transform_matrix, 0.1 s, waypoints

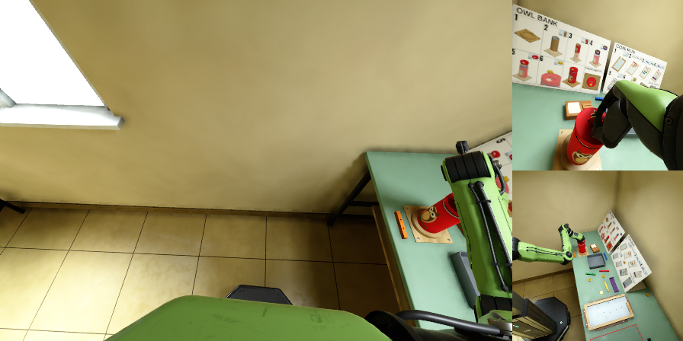R 436 -558 167, 19 -19 -96, -36 -93 11, 0, tips 18 37 106, 19 51 108, 7 45 63, -10 43 56. Base. Camera 121 6 722, 56 5 -83, 9 -100 0
matrix: 0.912 -0.362 0.191 0.436 -0.328 -0.926 -0.185 -0.558 0.244 0.106 -0.964 0.167; gripper: 0.000; thumb: 0.018 0.037 0.106; index: 0.019 0.051 0.108; middle: 0.007 0.045 0.063; ring: -0.010 0.043 0.056
base: 0.000 0.000 0.000

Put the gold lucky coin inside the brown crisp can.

matrix: 0.911 -0.366 0.190 0.436 -0.333 -0.924 -0.186 -0.558 0.244 0.106 -0.964 0.165; gripper: 0.001; thumb: 0.018 0.043 0.103; index: 0.020 0.045 0.104; ring: -0.010 0.042 0.056
